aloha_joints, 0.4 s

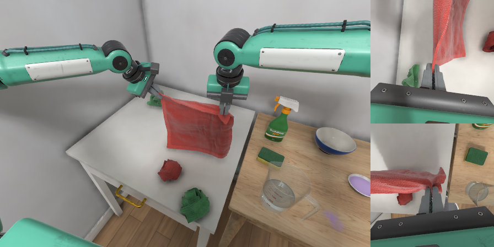R joints 113 11 -105 89 103 -79 70, 602 36 1039, 17 -3 -98, 8 -100 4, 3. L joints 113 62 -112 108 94 -51 -58, 643 283 1027, 46 -34 -82, -84 15 -53, 3. Torso joints 590. Base. Head 17 42. Camera 136 26 1388, 71 22 -67, 29 -96 0
[1.977, 1.076, -1.952, 1.883, 1.646, -0.892, -1.020, 0.02, 1.971, 0.188, -1.837, 1.553, 1.790, -1.381, 1.223, 0.03, 0.590, 0.000, 0.000, 0.000, 0.295, 0.732]

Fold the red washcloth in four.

[2.038, 1.155, -1.940, 1.987, 1.649, -0.958, -0.992, 0.01, 2.029, 0.192, -1.814, 1.643, 1.835, -1.398, 1.303, 0.03, 0.591, 0.000, 0.000, 0.000, 0.293, 0.730]
